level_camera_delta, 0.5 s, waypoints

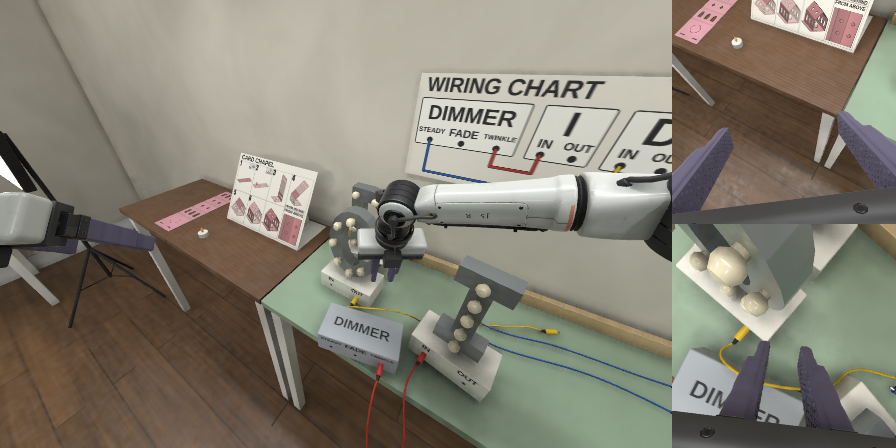R 114 434 414, 4 95 30, 100 -3 -3, 31. L -367 239 295, -3 74 67, 100 0 5, 111. Base. Head 2 34. Camera 588, 0 56 83, 100 0 0

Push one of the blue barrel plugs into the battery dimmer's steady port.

R633446513496441501500 L500500500500500500500 B500500500
